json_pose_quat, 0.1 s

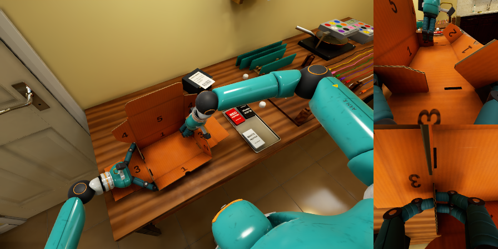R 514 -116 29, 27 7 -96, -2 100 7, 0, tips 0 -9 128, 12 6 130, -12 6 130. L 479 88 27, 4 -95 -30, -99 1 -15, 126, tips 0 102 126, 12 -105 126, -12 -102 129. Base. Camera 188 101 631, 49 -30 -82, -54 -84 -1
{"right": {"position": [0.514, -0.116, 0.029], "rotation": [0.137, -0.004, 0.990, 0.036], "gripper": 0.000, "thumb": [0.000, -0.009, 0.128], "index": [0.012, 0.006, 0.130], "middle": [-0.012, 0.006, 0.130]}, "left": {"position": [0.479, 0.088, 0.027], "rotation": [0.375, 0.534, -0.604, 0.458], "gripper": 0.126, "thumb": [0.000, 0.102, 0.126], "index": [0.012, -0.105, 0.126], "middle": [-0.012, -0.102, 0.129]}, "base": [0.000, 0.000, 0.000]}

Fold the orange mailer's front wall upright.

{"right": {"position": [0.513, -0.117, 0.022], "rotation": [0.131, -0.002, 0.991, 0.036], "thumb": [0.000, 0.003, 0.121], "index": [0.012, -0.009, 0.118], "middle": [-0.012, -0.005, 0.125]}, "left": {"position": [0.478, 0.087, 0.028], "rotation": [0.378, 0.533, -0.606, 0.454], "thumb": [0.000, 0.097, 0.130], "index": [0.012, -0.103, 0.128], "middle": [-0.012, -0.096, 0.132]}}
